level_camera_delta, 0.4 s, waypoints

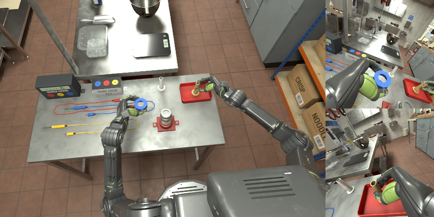R 171 922 578, -82 56 12, 17 3 98, 15, tips 15 29 125, 24 58 126, 6 59 125, -10 43 56, -22 42 51. L -111 822 421, 67 58 46, 57 -1 -82, 50, tips 15 -14 124, 23 -78 125, 7 -79 125, -10 -43 55, -22 -42 51. Base. Camera 995, -1 90 44, 100 1 0

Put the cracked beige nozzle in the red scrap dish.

R501499499500500500487t500500500i500500499m500501500r500500500l500500500 L500500500500500500485t503456485i499522495m499522493r500500500l500500500 B500500500
